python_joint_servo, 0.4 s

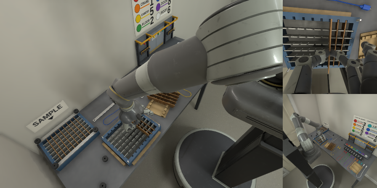R joints -75 62 -44 104 42 51 81, 458 320 876, -1 -10 -99, -6 -99 10, 0, tips 0 -12 175, 30 97 176, 0 8 177, -30 96 176. Torso joints 884. Base. Camera 165 565 1556, 43 -47 -77, -79 -61 -7
arm.servo_j([-1.313, 1.084, -0.770, 1.810, 0.733, 0.893, 1.411])
arm.gripper.move(0.000)
arm.move_thumb(0.000, -0.012, 0.175)
arm.move_index(0.030, 0.097, 0.176)
arm.move_middle(0.000, 0.008, 0.177)
arm.move_ring(-0.030, 0.096, 0.176)
torso.move(0.884)
base.move(0.000, 0.000, 0.000)

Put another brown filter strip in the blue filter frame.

arm.servo_j([-1.299, 1.092, -0.759, 1.804, 0.748, 0.888, 1.406])
arm.move_thumb(0.000, 0.000, 0.169)
arm.move_middle(0.000, -0.011, 0.167)
arm.move_ring(-0.030, 0.095, 0.176)
